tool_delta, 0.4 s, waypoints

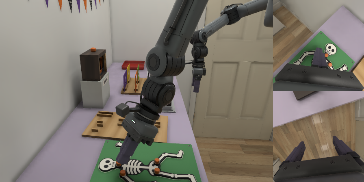R 345 418 1094, -1 100 -1, 19 1 98, 94. L -39 372 434, -46 85 -25, -48 0 88, 0. Base. Camera 441, 0 37 93, 100 1 0

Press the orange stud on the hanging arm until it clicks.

R499500500 L495500422500500500552
